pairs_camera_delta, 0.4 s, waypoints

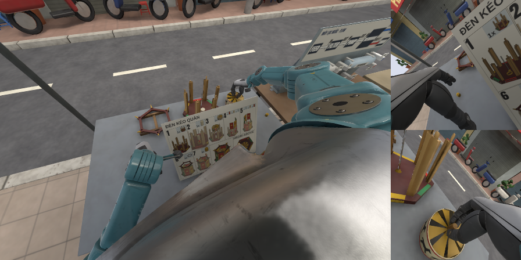R 262 -225 841, 0 55 83, -54 -70 46, 13, tips 15 33 124, 24 62 125, 7 60 125. L -168 116 510, 0 55 83, 62 65 -44, 96, tips 15 12 123, 21 -106 124, 4 -106 125. Base. Head -38 56. Camera 647, 0 -55 -83

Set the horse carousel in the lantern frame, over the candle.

R: grip=-5 thumb thumb_x=+0 thumb_y=+0 thumb_z=+0 index index_x=+0 index_y=-6 index_z=+1 middle middle_x=+0 middle_y=-3 middle_z=+0 | L: position x=+0 y=+0 z=+0
